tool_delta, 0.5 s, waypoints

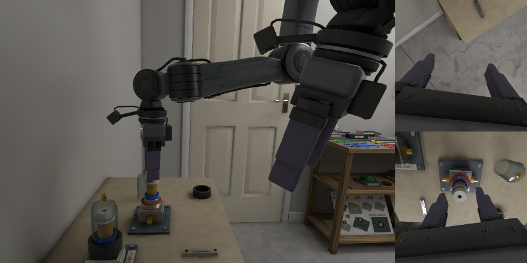R -106 209 553, -1 100 0, -30 0 95, 52. L 128 91 279, -20 97 15, 61 0 79, 94. Base. Camera 344, 1 19 98, 100 -4 0

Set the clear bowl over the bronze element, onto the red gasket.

R500519486500500391501 L500501500500500500500 B499500500
